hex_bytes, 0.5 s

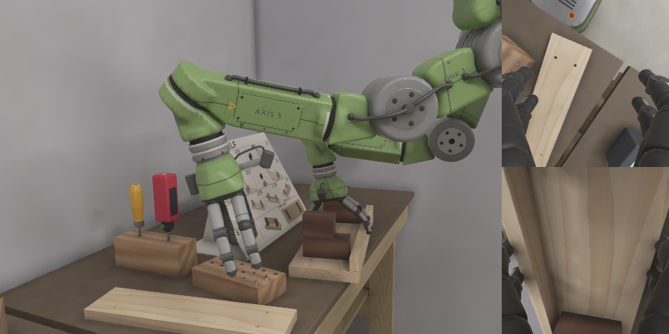R 207 385 1160, 18 98 -6, -93 19 30, 126, tips 19 -81 141, 18 81 142, -18 81 142, -18 -82 141. L -23 252 706, 26 97 1, 3 0 -100, 120, tips 19 68 147, 18 -68 147, -18 -68 147, -18 68 147. Base. Camera 420, -1 17 98, 100 4 0

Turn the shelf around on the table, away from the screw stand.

4AC7B080D8017694F80008008008008008008008007F97F38008008008008008008008008000C4800800800800800800800800800800800800800800800
